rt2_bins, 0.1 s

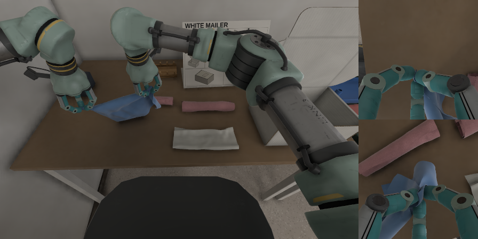R 551 115 165, 28 0 -96, -83 -50 -24, 6, tips 0 -5 145, 11 8 147, -11 8 147. L 467 324 165, 7 21 -98, 84 52 17, 5, tips 0 4 144, 11 -7 147, -11 -8 148. Base. Head 0 50. Camera 103 3 534, 64 0 -77, 0 -100 0

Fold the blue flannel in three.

0 124 126 124 128 130 128 255 128 128 128 128 128 128 128 128 128 124 127 124 128 131 128 255 128 128 128 128 128 128 128 128 128 128 128 128 128 128
